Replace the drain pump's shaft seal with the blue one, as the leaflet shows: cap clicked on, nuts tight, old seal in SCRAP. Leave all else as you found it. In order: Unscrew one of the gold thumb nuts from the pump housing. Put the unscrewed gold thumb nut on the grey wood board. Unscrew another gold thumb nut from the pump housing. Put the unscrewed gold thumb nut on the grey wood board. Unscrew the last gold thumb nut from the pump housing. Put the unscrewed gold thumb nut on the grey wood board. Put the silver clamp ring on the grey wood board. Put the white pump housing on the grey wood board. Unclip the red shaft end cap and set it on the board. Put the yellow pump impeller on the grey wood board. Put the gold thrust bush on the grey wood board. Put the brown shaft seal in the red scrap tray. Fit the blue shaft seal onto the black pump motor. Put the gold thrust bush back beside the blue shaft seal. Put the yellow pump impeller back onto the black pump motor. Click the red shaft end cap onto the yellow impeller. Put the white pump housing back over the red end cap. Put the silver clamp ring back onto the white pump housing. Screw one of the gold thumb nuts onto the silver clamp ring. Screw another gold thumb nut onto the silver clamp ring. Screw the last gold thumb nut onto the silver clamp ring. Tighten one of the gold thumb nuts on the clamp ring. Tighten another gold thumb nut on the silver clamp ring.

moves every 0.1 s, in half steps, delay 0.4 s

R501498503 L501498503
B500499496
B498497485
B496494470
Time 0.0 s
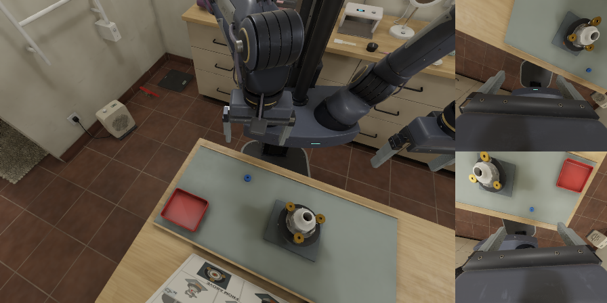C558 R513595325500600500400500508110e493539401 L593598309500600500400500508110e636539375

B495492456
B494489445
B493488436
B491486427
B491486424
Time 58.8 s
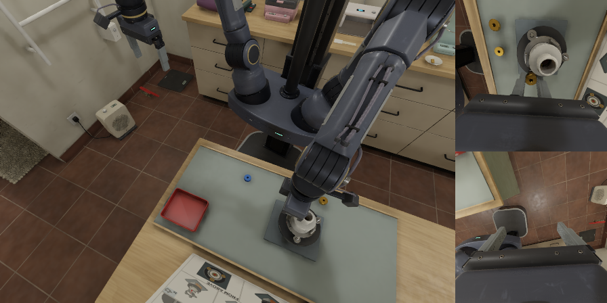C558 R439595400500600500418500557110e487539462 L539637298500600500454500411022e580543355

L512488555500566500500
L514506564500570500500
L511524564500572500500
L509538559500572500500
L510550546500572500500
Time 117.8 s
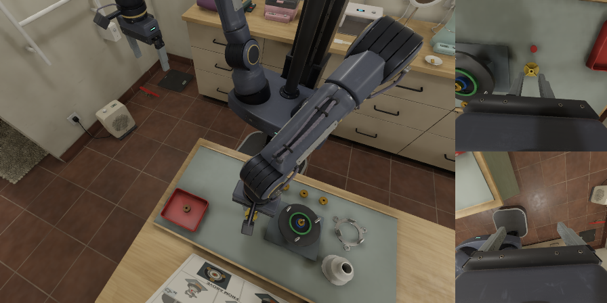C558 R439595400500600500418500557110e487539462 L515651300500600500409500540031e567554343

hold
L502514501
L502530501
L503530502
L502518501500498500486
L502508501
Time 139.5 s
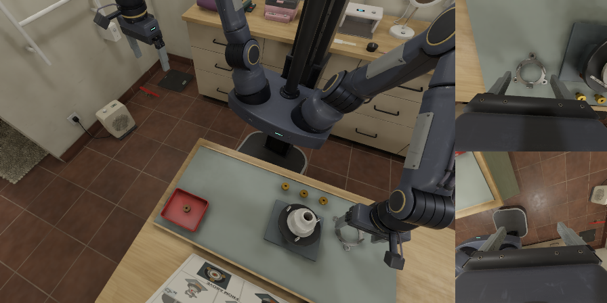C558 R439595400500600500418500557110e487539462 L585650284500600500408500540083e603547346

L499546502
L501542503
L502522501
hold
hold
L501498503500500500477
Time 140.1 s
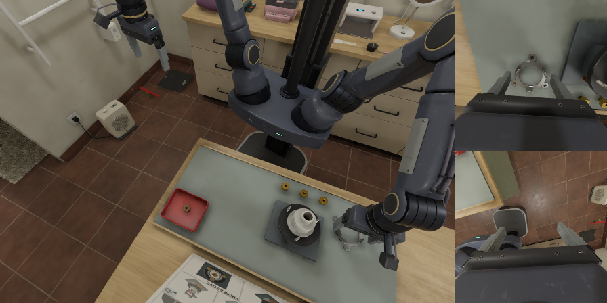C558 R439595400500600500418500557110e487539462 L585657284500600500408500540083e601549343

hold
hold
hold
hold
hold
hold
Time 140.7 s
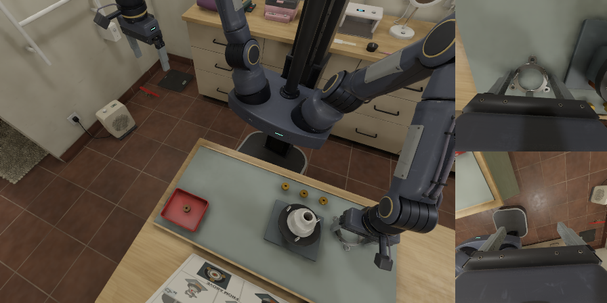C558 R439595400500600500418500557110e487539462 L585658285500600500408500540080e601549342

hold
L502486501
L500472500
L499446502
L496422502
L487400502
L475390504
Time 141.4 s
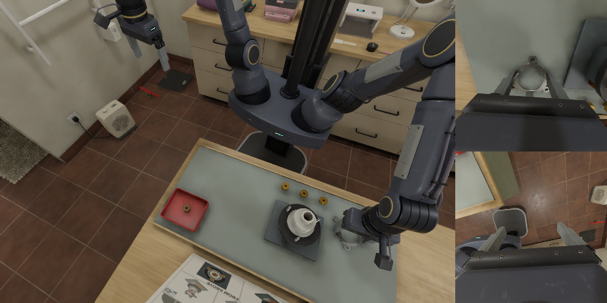C558 R439595400500600500418500557110e487539462 L585657284500600500408500540068e601548344

L458394505
L439406506
L415430506
L398456508
L393480509
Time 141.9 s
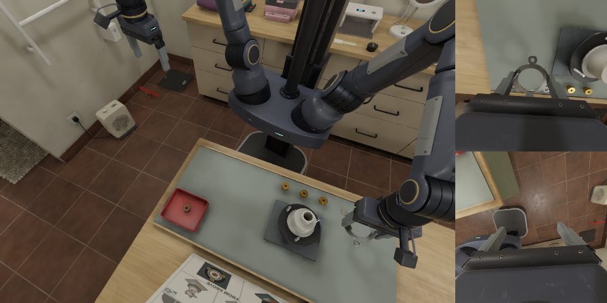C558 R439595400500600500418500557110e487539462 L581634285500600500408500540068e604543353

L395494508
L416510509
L439524506
L470532503
L490536501
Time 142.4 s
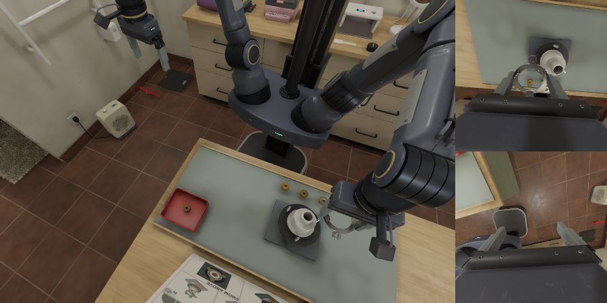C558 R439595400500600500418500557110e487539462 L557620286500600500408500540068e595544351

L501530503
L503520502
L502510501
hold
hold
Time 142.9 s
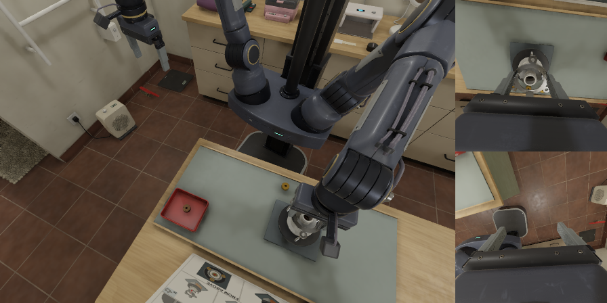C558 R439595400500600500418500557110e487539462 L545628287500600500408500540068e590546347

hold
L503500502500498500500
L503504502
L502506501
L502506501
hold
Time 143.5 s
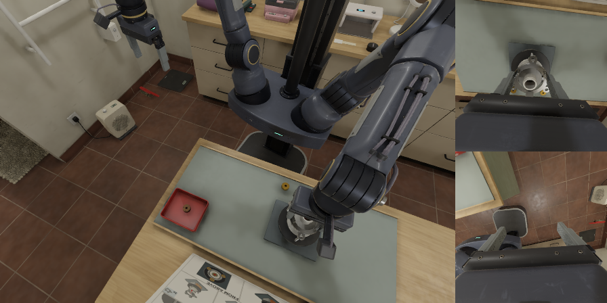C558 R439595400500600500418500557110e487539462 L545630287500600500408500539068e589546347

hold
hold
L501508503
L501518503
L502520501
L502512501
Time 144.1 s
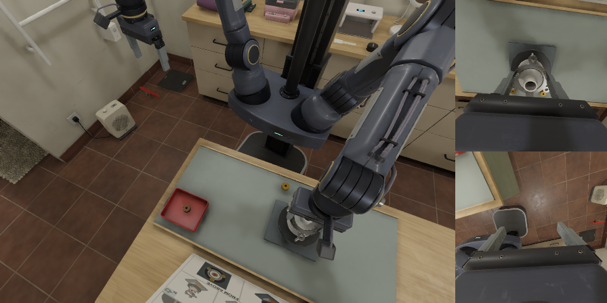C558 R439595400500600500418500557110e487539462 L546631287500600500408500539068e589546347

L502506501
L502504501
hold
hold
hold
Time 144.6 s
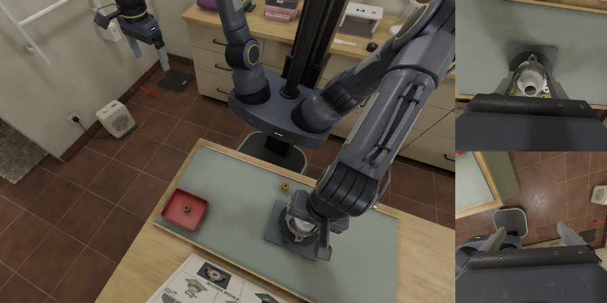C558 R439595400500600500418500557110e487539462 L545635287500600500408500539068e589547346

L501510503
L501520503
L502522501
L502516501500500500512
L502508501
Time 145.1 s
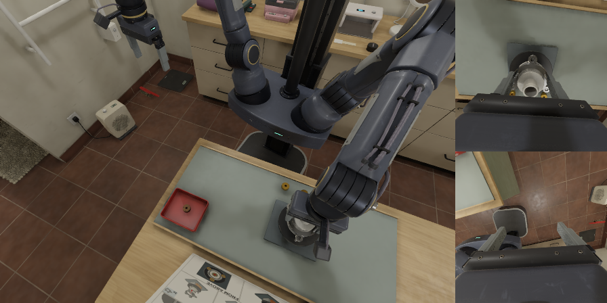C558 R439595400500600500418500557110e487539462 L545637287500600500408500539068e588547345

hold
hold
hold
hold
hold
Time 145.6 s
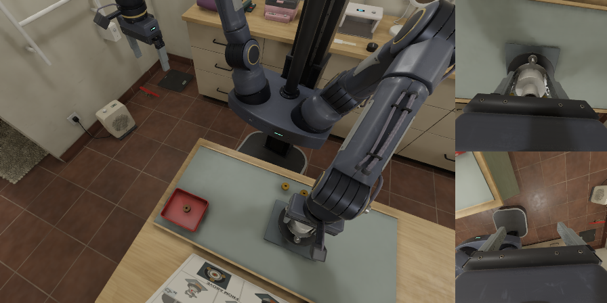C558 R439595400500600500418500557110e487539462 L546640287500600500408500539069e588548344

hold
L501490503
L501482503
L500474500
L502470504500500500460
L511468525500500500460
L520474549500500500460
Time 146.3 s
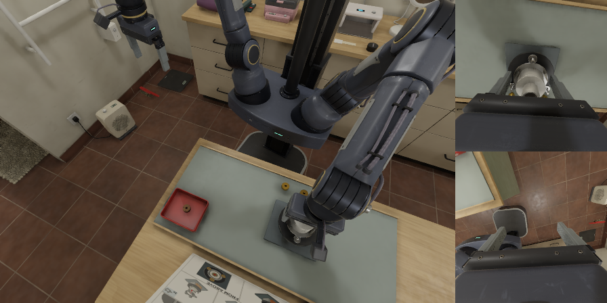C558 R439595400500600500418500557110e487539462 L546638287500600500408500539080e588547345

L534492576
L542512594500500500471
L542536594
L535554583
L526564559
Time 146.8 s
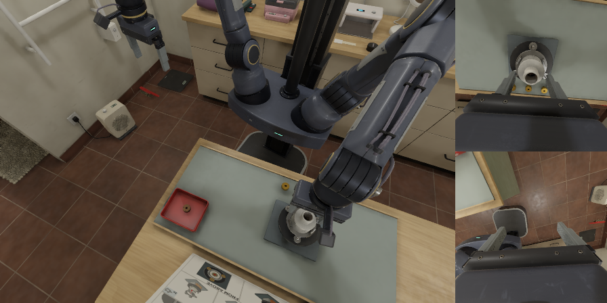C558 R439595400500600500418500557110e487539462 L549633296500600500408500539050e595543353

L514560531
L506546513
L503530506500502500500
L502512504
hold
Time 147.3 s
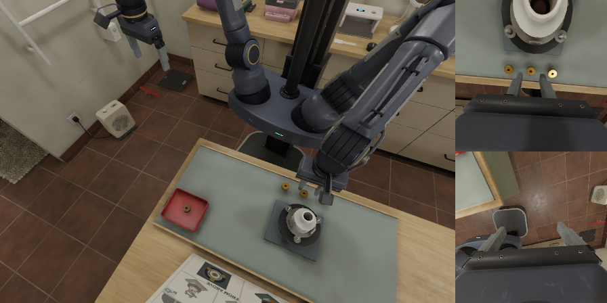C558 R439595400500600500418500557110e487539462 L557646314500600500408500539036e601540359

hold
hold
L500520500
L500538500
L502536501
L502520501500500500479
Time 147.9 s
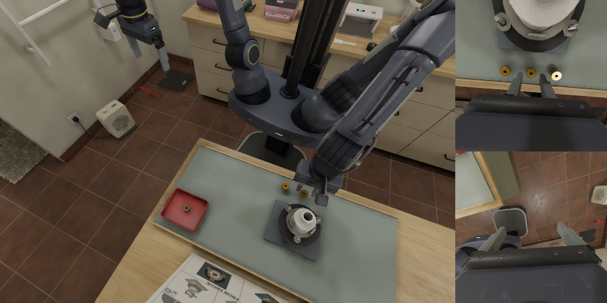C558 R439595400500600500418500557110e487539462 L557650315500600500408500540036e600541357

L503510502
L502504501
hold
hold
hold
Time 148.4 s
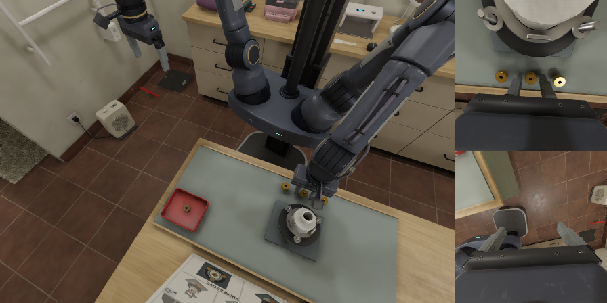C558 R439595400500600500418500557110e487539462 L557657315500600500408500540036e596542353

hold
hold
L502488501
L502472501
L500448500
L499426497
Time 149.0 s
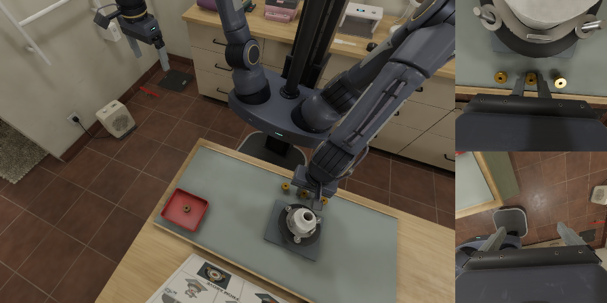C558 R439595400500600500418500557110e487539462 L557658315500600500408500540023e596543353

L495408488
L490398478
L483400462500498500500
L478406447
L473424431
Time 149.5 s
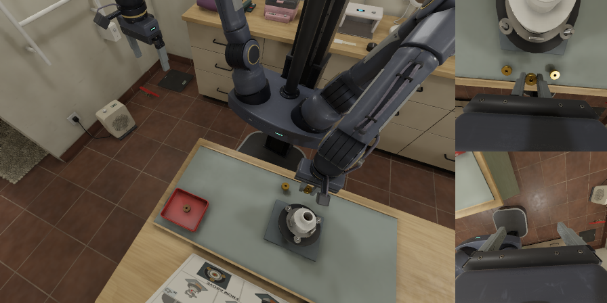C558 R439595400500600500418500557110e487539462 L557642313500600500408500540023e603540360

L467438418
L464462412
L461482408
L468520421
L475552436
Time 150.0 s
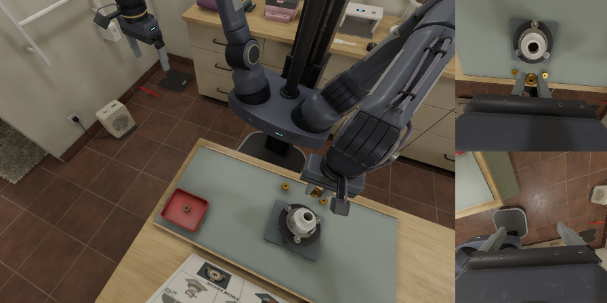C558 R439595400500600500418500557110e487539462 L550620298500600500408500539023e598541356

L486564461
L494562483
L499544497
L502528501
L502512501
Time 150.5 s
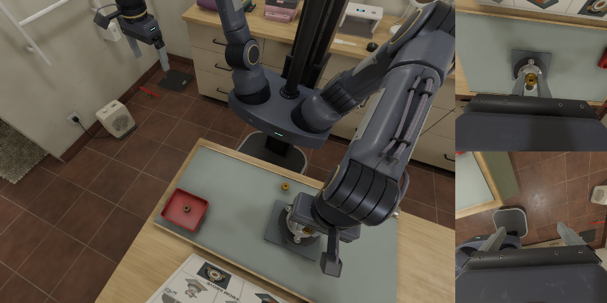C558 R439595400500600500418500557110e487539462 L542626279500600500408500539023e585549342

hold
hold
hold
L502500501
L502502501
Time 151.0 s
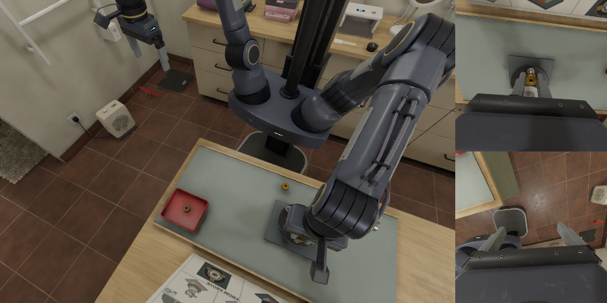C558 R439595400500600500418500557110e487539462 L542633279500600500408500539023e584551341

L502506501
hold
L502502501
hold
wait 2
L501506503
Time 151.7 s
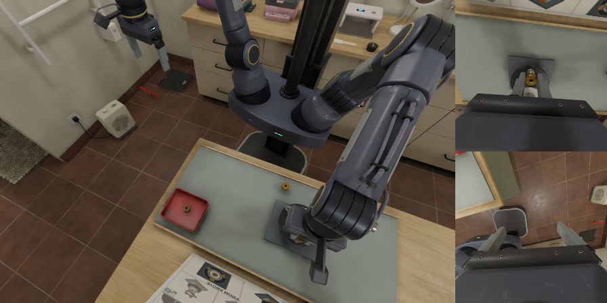C558 R439595400500600500418500557110e487539462 L542635278500600500408500539023e584551340

L501512503
L502514501
L502510501500500500510
L501506503500500500506
L502500501
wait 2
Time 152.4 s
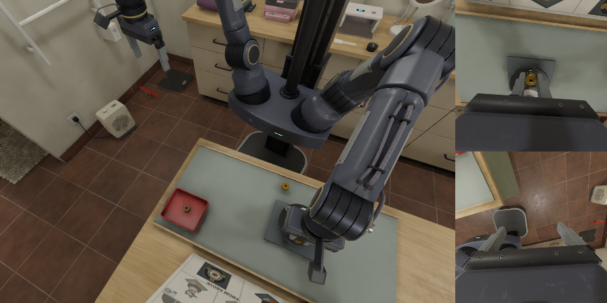C558 R439595400500600500418500557110e487539462 L542637278500600500408500539023e583552340

hold
hold
hold
L501498498
L498498483
L498500471
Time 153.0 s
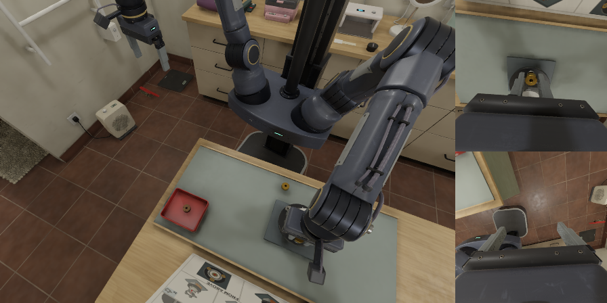C558 R439595400500600500418500557110e487539462 L542638278500600500408500539029e583552340

L509500501
L517498538
L511496544
L495496520
L479500481
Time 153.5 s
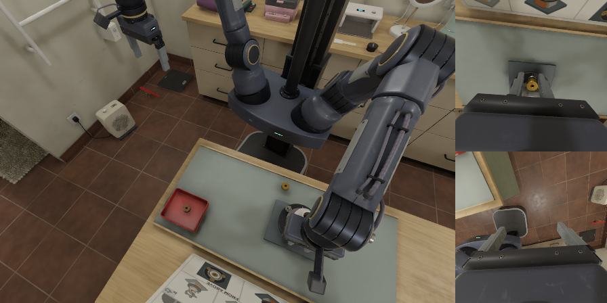C558 R439595400500600500418500557110e487539462 L541638276500600500408500539030e582553338

L476500454
L489500459
L509500484
L526498522
L527496548
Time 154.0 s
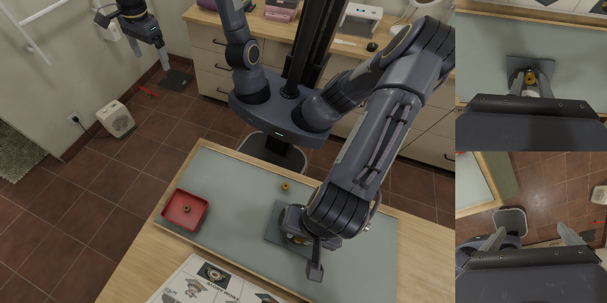C558 R439595400500600500418500557110e487539462 L540638276500600500408500539029e581554338

L513496545
L493498519
L477500480
L476500454
L491500460
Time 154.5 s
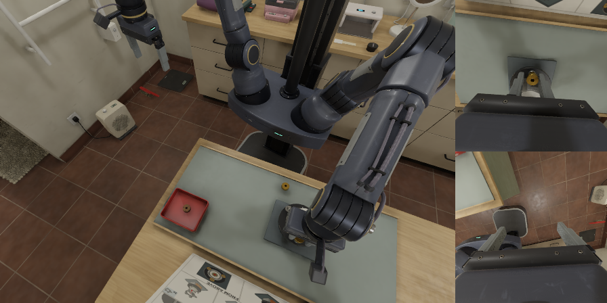C558 R439595400500600500418500557110e487539462 L543638281500600499408500539029e585550341

L511500485
L526498522
L525496547
L510496546
L495498520
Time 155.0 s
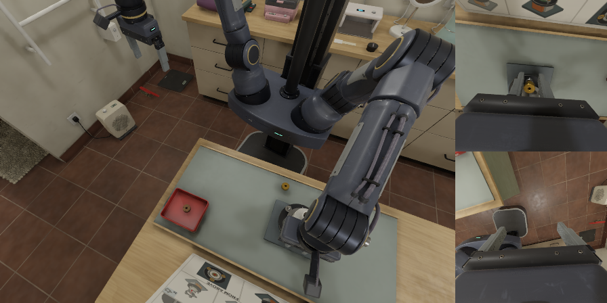C558 R439595400500600500418500557110e487539462 L541638274500600500408500539029e581555337

L479500481
L476500454
L489500459
L510500483
L526498522
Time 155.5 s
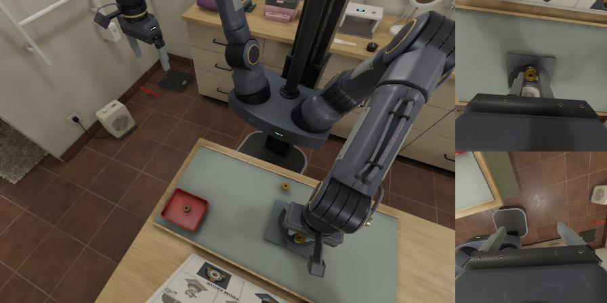C558 R439595400500600500418500557110e487539462 L541638278501600500408501539030e583552340

L526498550
L512498547
L494498518
L477498480
L476500454
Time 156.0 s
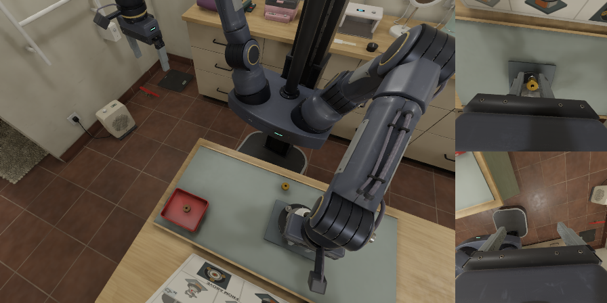C558 R439595400500600500418500557110e487539462 L542638279500600500408500539030e584551340

L488500458
L510498483
L526496522
L527498548
L511498544
